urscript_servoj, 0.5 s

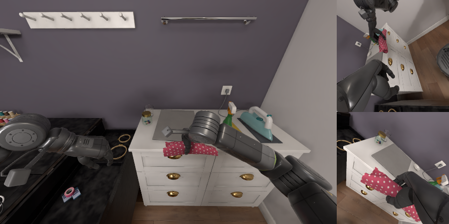R joints 76 25 -58 116 46 -106 65, 470 -57 365, 0 0 -100, 100 9 0, 25, tips 18 32 125, 21 72 126, 4 71 125, -13 68 122, -28 75 109. L joints 65 78 -42 128 103 -71 -25, 368 252 383, 16 6 -99, -35 94 0, 13, tips 14 -27 124, 15 -66 125, 6 -43 74, -10 -40 66, -22 -39 59. Torso joints 257. Base. Camera 121 6 744, 87 4 -49, 4 -100 0
servoj([1.3209, 0.4446, -1.0199, 2.0267, 0.8075, -1.8505, 1.1302]) # right
rq_move(188) # right
set_thumb([0.018, 0.032, 0.125]) # right
set_index([0.021, 0.072, 0.126]) # right
set_middle([0.004, 0.071, 0.125]) # right
set_ring([-0.013, 0.068, 0.122]) # right
set_little([-0.028, 0.075, 0.109]) # right
servoj([1.1361, 1.3648, -0.7404, 2.2270, 1.7958, -1.2376, -0.4350]) # left
rq_move(221) # left
set_thumb([0.014, -0.027, 0.124]) # left
set_index([0.015, -0.066, 0.125]) # left
set_middle([0.006, -0.043, 0.074]) # left
set_ring([-0.010, -0.040, 0.066]) # left
set_little([-0.022, -0.039, 0.059]) # left
set_torso([0.257])
set_base([0.000, 0.000, 0.0000])

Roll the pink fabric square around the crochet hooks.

servoj([1.3211, 0.4460, -1.0186, 2.0287, 0.8084, -1.8511, 1.1305]) # right
rq_move(192) # right
set_thumb([0.018, 0.033, 0.125]) # right
set_index([0.021, 0.072, 0.125]) # right
set_middle([0.004, 0.071, 0.126]) # right
set_ring([-0.013, 0.067, 0.122]) # right
set_little([-0.027, 0.076, 0.110]) # right
servoj([1.1371, 1.3643, -0.7401, 2.2288, 1.7953, -1.2382, -0.4331]) # left
rq_move(220) # left
set_index([0.015, -0.067, 0.125]) # left
set_middle([0.006, -0.044, 0.074]) # left
set_ring([-0.010, -0.040, 0.065]) # left
set_little([-0.021, -0.039, 0.059]) # left
set_base([-0.004, -0.001, -0.0002])
